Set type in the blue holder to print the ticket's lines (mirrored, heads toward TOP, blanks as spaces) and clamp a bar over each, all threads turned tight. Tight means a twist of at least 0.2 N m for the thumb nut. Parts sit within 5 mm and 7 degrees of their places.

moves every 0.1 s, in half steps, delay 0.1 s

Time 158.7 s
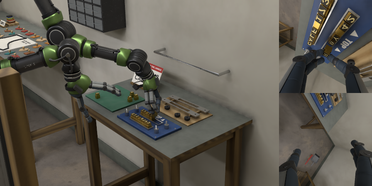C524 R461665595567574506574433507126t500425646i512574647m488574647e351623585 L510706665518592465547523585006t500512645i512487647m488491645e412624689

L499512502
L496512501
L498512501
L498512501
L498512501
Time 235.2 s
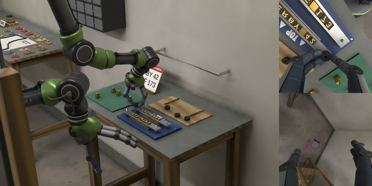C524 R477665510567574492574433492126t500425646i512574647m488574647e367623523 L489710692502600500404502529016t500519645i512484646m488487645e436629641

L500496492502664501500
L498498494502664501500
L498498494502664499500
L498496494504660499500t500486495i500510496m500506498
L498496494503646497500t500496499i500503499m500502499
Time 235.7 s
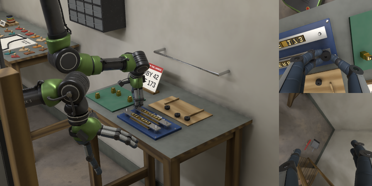C524 R477665510567574492574433491126t500425646i512574647m488574647e367623523 L489711692500600498493502600015t500519645i512484646m488488645e419632630

L497496497503630497500t500501500i500499500m500499500
L498496499503610497500t500502500i500498500m500497500
L500498500505576496500t500502500i500496500m500496500
L501498502t500503500i500495500m500494501
Lt500504500i500495500m500492501
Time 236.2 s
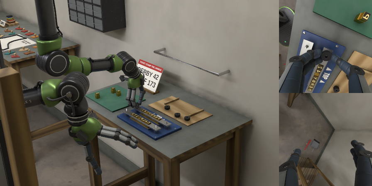C524 R476665510567574492574433491126t500425646i512574647m488574647e367623523 L489710691499600499562501578021t500522645i512482646m488486645e413632626

Lt500503500i500496500m500492501
Lt500501500i500497501m500494501
hold
L498498499500492500500
L498498499498464501500
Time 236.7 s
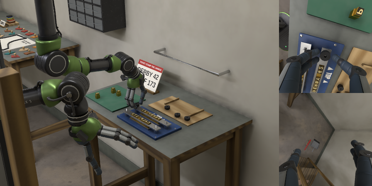C524 R476665510567574492574433491126t500425646i512574647m488574647e367623523 L489710691500600500568500574032t500526645i512476647m488477646e413632625

L498496499498432501500m500499500
L498496501500400500500
L501496502502374499500
L501496504504358499500
L501498504504346499500
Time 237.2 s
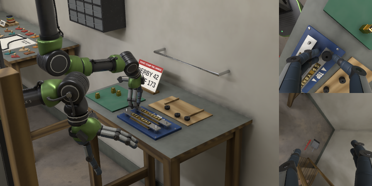C524 R476665510567574492574433491126t500425646i512574647m488574647e367623523 L488710691499600499529502596033t500525645i512476647m488476646e415632627

L501496504504340501500
L501496502502338501500
L500496500501338502500
L498496501501338502500
L498496499499338498500
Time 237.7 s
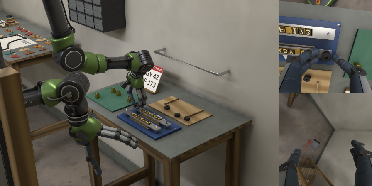C524 R477665510567574492574433491126t500425646i512574647m488574647e367623523 L489710691501600500423501564033t500525645i512476647m488476646e432630638

L496496499501340489500
L495498497503342482500
L493498498504344476500
L493498496500342479500
L495498497493342490500
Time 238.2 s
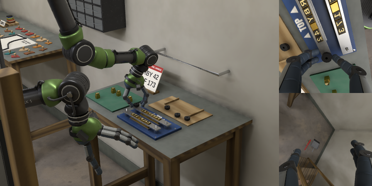C524 R477665510567574492574433491126t500425646i512574647m488574647e367623523 L489710691508600505404509473033t500525645i512476647m488476646e436628643

L498496499484342501500
L501496502476342509500
L501498502476342511500
L500498500481342507500
L499498498488340503500
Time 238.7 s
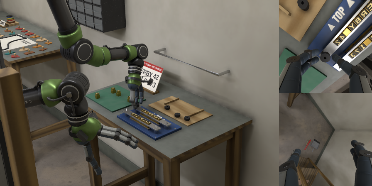C524 R477665510567574492574433491126t500425646i512574647m488574647e367623523 L489710692501600503489503401033t500525645i512476647m488476646e433628647

L497496497494340500500
L496496495497338497500
L496496495499338498500
L497498497499338498500
L499498498501338498500
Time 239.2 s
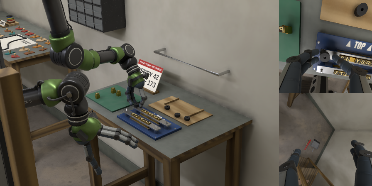C524 R476665510567574492574433491126t500425646i512574647m488574647e367623523 L489710691499600500576501435033t500525645i512476647m488476646e424631638

L499498498501346498500t500495500i500506500m500505500
L499498498503360497500
L501498498503374497500
L502498499503402495500t500495500i500505499m500505500
L504498499503438495500t500501500i500504500m500505500
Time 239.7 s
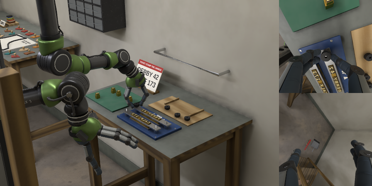C524 R476665510567574492574433491126t500425646i512574647m488574647e367623523 L488710691498600499595502530024t500522645i512481647m488480646e415632627

Lt500497499i500503499m500502500
Lt500490496i500507497m500505498
L500500500500496500500t500487495i500509496m500506497
Lt500491497i500508497m500504498
Lt500489496i500510497m500506498
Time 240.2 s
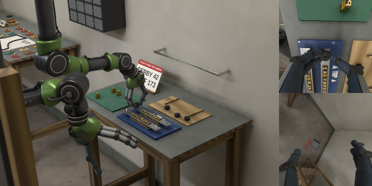C524 R476665510567574492574433491126t500425646i512574647m488574647e367623523 L489710691500600500584500555018t500519644i512483646m488484645e413632625

Lt500487495i500513495m500508497
L498498499500518500500t500485494i500514495m500509496
L498498499500550500500t500485494i500515494m500510496
L498498499500582500500t500484494
L498498499500610500500t500482493i500517494m500510497
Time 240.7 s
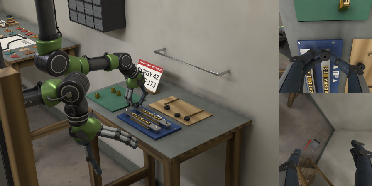C524 R477665510567574492574433491126t500425646i512574647m488574647e367623523 L489710691500600500590501543016t500518644i512483646m488486645e414632626

L498498501499632498500t500478490i500520492m500513495
L500498500499648498500
L500496500499658496500
L501496502499662496500m500512495
L502496501497664497500
